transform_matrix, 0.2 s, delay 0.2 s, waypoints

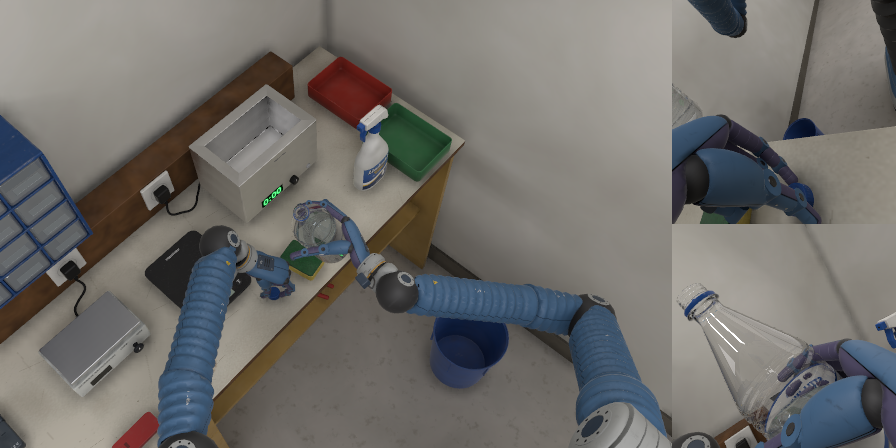R 720 -275 1065, 85 51 -15, 53 -79 31, 83, tips 13 -6 145, 22 97 142, 5 88 143, -11 93 138. L 760 -209 816, 0 0 -100, 76 65 0, 18, tips 16 -17 145, 15 -61 143, 7 -38 67, -9 -36 58. Camera 218 196 2272, 33 -38 -86, -75 -66 1
right matrix: -0.039 0.532 0.846 0.720 0.346 -0.787 0.511 -0.275 0.937 0.313 -0.153 1.065; gripper: 0.083; thumb: 0.013 -0.006 0.145; index: 0.022 0.097 0.142; middle: 0.005 0.088 0.143; ring: -0.011 0.093 0.138
left matrix: -0.653 0.757 0.002 0.760 0.757 0.653 -0.004 -0.209 -0.004 -0.001 -1.000 0.816; gripper: 0.018; thumb: 0.016 -0.017 0.145; index: 0.015 -0.061 0.143; middle: 0.007 -0.038 0.067; ring: -0.009 -0.036 0.058

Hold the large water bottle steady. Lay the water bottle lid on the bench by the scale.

right matrix: -0.035 0.533 0.846 0.720 0.355 -0.784 0.509 -0.275 0.934 0.317 -0.162 1.066; gripper: 0.067; thumb: 0.014 0.021 0.148; index: 0.023 0.080 0.143; middle: 0.005 0.078 0.141; ring: -0.011 0.088 0.138
left matrix: -0.653 0.757 0.004 0.761 0.757 0.653 -0.010 -0.209 -0.010 -0.003 -1.000 0.817; gripper: 0.003; thumb: 0.015 -0.022 0.145; index: 0.016 -0.052 0.140; middle: 0.007 -0.037 0.065
